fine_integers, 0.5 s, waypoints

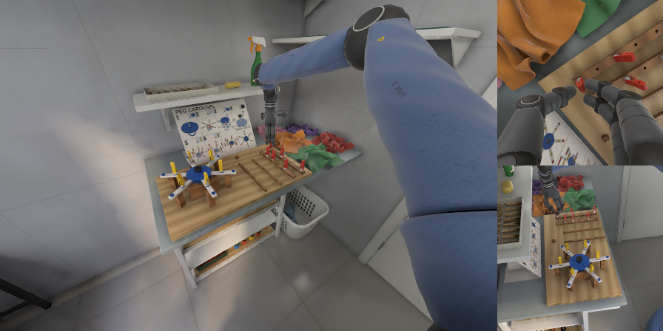R 960 -282 90, -7 -3 -100, -97 25 6, 13, tips 0 -19 176, 15 17 178, -15 17 178. Base. Head -10 35. Camera 144 -19 516, 80 -14 -58, -17 -99 0
95961,-28183,8998,18761,-24249,-261,1320,0,-1872,17633,1517,1702,17766,-1517,1695,17812,0,0,0,-1714,6100

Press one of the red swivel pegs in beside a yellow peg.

95952,-28170,9042,18763,-24251,-259,0,0,-1114,17633,1517,997,17771,-1517,800,17821,0,-4,0,-1689,6110
